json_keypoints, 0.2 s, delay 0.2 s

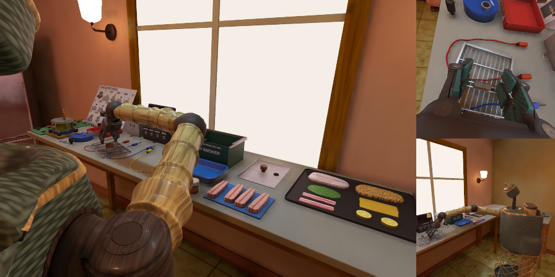R 943 299 917, 44 47 -77, 74 -68 1, 57. Camera -241 -377 1335, 95 11 -31, 13 -99 3
{"arm": {"points": [890.9, 242.4, 1008.9, 915.0, 325.2, 916.8, 971.9, 272.9, 917.2]}}

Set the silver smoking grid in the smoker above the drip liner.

{"arm": {"points": [890.4, 241.9, 989.1, 914.5, 324.6, 897.1, 971.5, 272.4, 897.5]}}
